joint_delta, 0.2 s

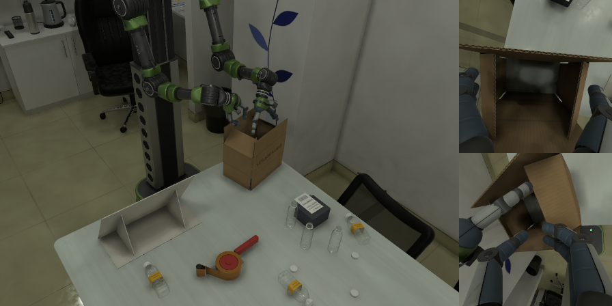R joints -9 11 96 -121 77 -64, 568 2 1100, 12 42 -90, -23 -87 -44, 22, tips 0 -20 146, 12 19 147, -12 19 147. L joints -5 16 88 -141 81 -83, 635 105 1048, 28 -1 -96, 11 -99 4, 126, tips 0 92 135, 12 -90 137, -12 -94 135. Torso joints 822. Base. Camera 1639 -1123 2131, -56 55 -62, 69 72 2

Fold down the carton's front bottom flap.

R500441567483436546491t500505500i500494500m500495500 L469500490448456497500t500511491i500488492m500491493 B500500500
